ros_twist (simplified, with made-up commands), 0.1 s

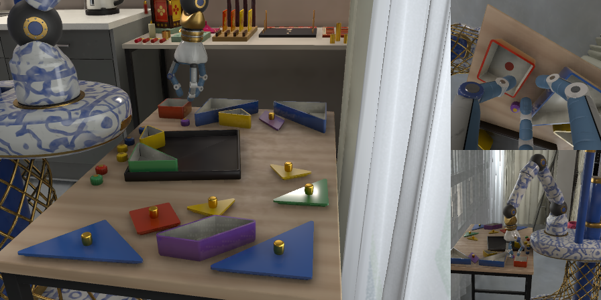R 321 260 64, -13 0 -99, 99 -5 -13, 33, tips 0 -24 146, 21 12 147, -22 13 147. Base. Camera 679 -902 409, -20 90 -40, 98 20 -3

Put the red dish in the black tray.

twist: {linear: {x: -0.006, y: -0.024, z: -0.039}, angular: {x: 0.00, y: 0.00, z: 0.00}}
gripper: {position: 0.033}
thumb: {thumb_x: 0.000, thumb_y: 0.000, thumb_z: 0.000}
index: {index_x: 0.000, index_y: 0.000, index_z: 0.000}
middle: {middle_x: 0.000, middle_y: 0.000, middle_z: 0.000}
cmd_vel: {linear: {x: 0.000, y: 0.000}, angular: {z: 0.00}}
